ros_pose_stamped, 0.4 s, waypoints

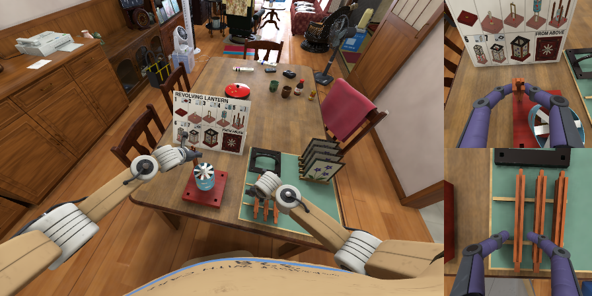R 369 -219 782, 24 -10 -97, -38 -93 0, 30, tips 0 -24 146, 0 23 146. L 560 42 913, 63 -28 -72, -40 -92 0, 11, tips 0 15 145, 0 -12 146. Base. Head -9 51. Camera 90 -12 1506, 62 -10 -78, -16 -99 0
right_pose: {position: {x: 0.3686, y: -0.2185, z: 0.7823}, orientation: {x: 0.973, y: -0.190, z: 0.128, w: 0.024}}
right_gripper: {position: 0.0303}
right_thumb: {thumb_x: 0.0000, thumb_y: -0.0237, thumb_z: 0.1461}
right_index: {index_x: 0.0000, index_y: 0.0232, index_z: 0.1463}
left_pose: {position: {x: 0.5599, y: 0.0422, z: 0.9126}, orientation: {x: 0.908, y: -0.188, z: 0.365, w: 0.077}}
left_gripper: {position: 0.0107}
left_thumb: {thumb_x: 0.0000, thumb_y: 0.0149, thumb_z: 0.1446}
left_index: {index_x: 0.0000, index_y: -0.0124, index_z: 0.1455}
base: {forward: 0.0000, left: 0.0000, turn_left: 0.000}
head: {pan: -0.158, tilt: 0.891}

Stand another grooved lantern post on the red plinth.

right_pose: {position: {x: 0.3745, y: -0.2214, z: 0.7557}, orientation: {x: 0.973, y: -0.190, z: 0.128, w: 0.024}}
right_gripper: {position: 0.0163}
right_thumb: {thumb_x: 0.0000, thumb_y: -0.0149, thumb_z: 0.1461}
right_index: {index_x: 0.0000, index_y: 0.0167, index_z: 0.1463}
left_pose: {position: {x: 0.5597, y: 0.0422, z: 0.9115}, orientation: {x: 0.909, y: -0.189, z: 0.364, w: 0.077}}
left_gripper: {position: 0.0005}
left_thumb: {thumb_x: 0.0000, thumb_y: -0.0118, thumb_z: 0.1296}
left_index: {index_x: 0.0000, index_y: 0.0267, index_z: 0.1194}
head: {pan: -0.159, tilt: 0.892}
